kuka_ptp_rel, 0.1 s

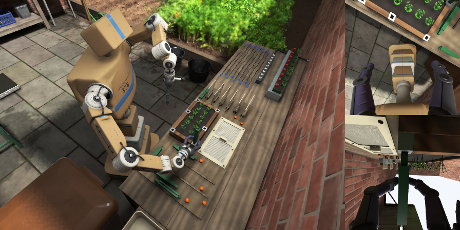R joints 62 51 -97 70 8 37 -22, 538 -229 141, 47 84 -26, -87 49 -1, 14, tips 0 -14 144, 0 16 145. L joints 127 -13 -106 80 -72 39 -86, 347 -9 288, 0 0 -100, 0 -100 0, 126, tips 0 75 146, 0 -74 147. Torso joints 556. Base. Camera 403 -785 1073, -2 61 -79, 100 8 4

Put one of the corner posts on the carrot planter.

R: PTP_REL {A1 -0.40, A2 -0.20, A3 0.06, A4 -0.39, A5 0.23, A6 0.17, A7 -0.13}
R: GRIP(0.0)
